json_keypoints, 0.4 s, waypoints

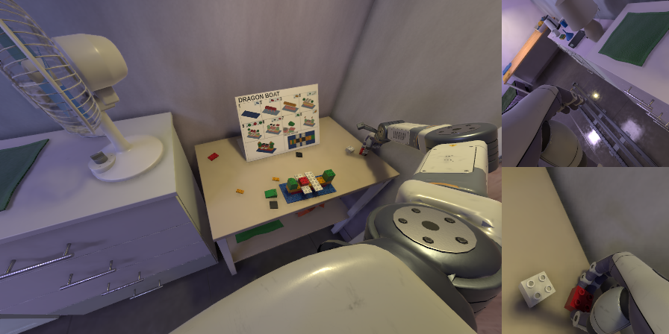R 387 -856 20, 0 0 -100, 51 -86 0, 26, tips 15 26 124, 24 67 125, 6 66 125, -10 40 61, -21 40 55. L 323 242 522, -5 4 -100, -45 -89 -2, 96, tips 15 12 123, 21 -106 124, 4 -106 125, -13 -107 122, -28 -104 102. Base. Head -29 48. Camera 119 -38 601, 58 -33 -74, -49 -87 0
{"right": {"points": [387.3, -856.6, 140.0, 375.4, -836.6, 20.0, 398.7, -876.1, 19.9], "thumb": [15.3, 25.6, 124.3], "index": [23.6, 66.5, 125.5], "middle": [5.8, 66.5, 125.3], "ring": [-10.0, 39.8, 61.2], "little": [-21.2, 40.4, 54.9]}, "left": {"points": [328.7, 236.7, 641.5, 296.6, 190.2, 520.8, 349.3, 293.6, 522.7], "thumb": [15.0, 12.0, 123.1], "index": [21.1, -105.7, 124.2], "middle": [4.0, -106.2, 125.3], "ring": [-12.6, -106.9, 121.5], "little": [-28.2, -104.4, 102.2]}, "base": [0.0, 0.0, 0.000], "head": [-0.511, 0.840]}

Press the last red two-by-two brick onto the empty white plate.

{"right": {"points": [383.9, -816.2, 175.9, 374.6, -803.4, 56.0, 392.5, -828.6, 55.9], "thumb": [18.0, 51.0, 116.1], "index": [21.9, 52.4, 121.4], "middle": [5.2, 53.7, 120.4], "ring": [-10.0, 40.8, 56.6], "little": [-21.5, 41.2, 51.6]}, "head": [-0.509, 0.840]}
